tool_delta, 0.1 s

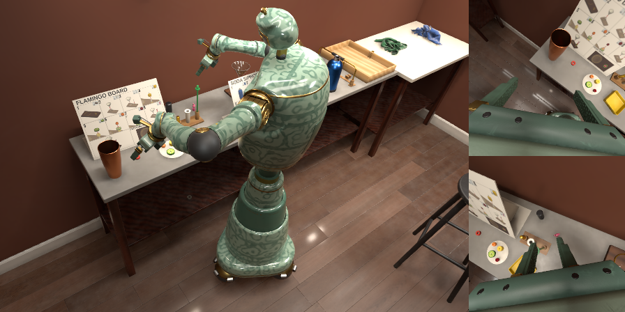R -115 996 1651, -48 86 16, 30 -1 96, 38. L -286 964 1018, -48 83 27, 48 -1 87, 110. Base. Camera 1289, 4 69 72, 100 -6 0

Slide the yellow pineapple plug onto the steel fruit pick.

R499502500500500500500 L500502499500500500500 B509514498
